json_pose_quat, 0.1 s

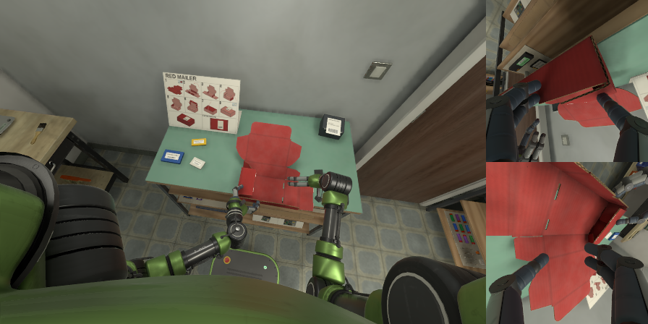R 494 -161 125, 25 66 -71, -47 72 51, 54, tips 0 -36 146, 12 34 147, -12 34 147. L 404 37 70, 70 -32 -64, 59 76 27, 86, tips 0 55 145, 12 -47 147, -12 -49 147. Base. Camera 94 11 935, 49 8 -87, 17 -99 0
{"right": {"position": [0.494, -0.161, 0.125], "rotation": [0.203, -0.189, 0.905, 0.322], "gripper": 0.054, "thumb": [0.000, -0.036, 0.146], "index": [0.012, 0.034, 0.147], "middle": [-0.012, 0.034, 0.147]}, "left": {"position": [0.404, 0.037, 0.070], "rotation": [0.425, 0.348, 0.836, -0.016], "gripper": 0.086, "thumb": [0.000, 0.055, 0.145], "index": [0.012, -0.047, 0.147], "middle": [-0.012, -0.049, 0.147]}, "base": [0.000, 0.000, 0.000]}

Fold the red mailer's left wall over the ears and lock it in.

{"right": {"position": [0.545, -0.179, 0.123], "rotation": [0.238, -0.199, 0.881, 0.358], "gripper": 0.053, "thumb": [0.000, -0.035, 0.146]}, "left": {"position": [0.404, 0.038, 0.064], "rotation": [0.419, 0.345, 0.839, -0.022], "gripper": 0.070, "thumb": [0.000, 0.050, 0.146], "middle": [-0.012, -0.046, 0.147]}}
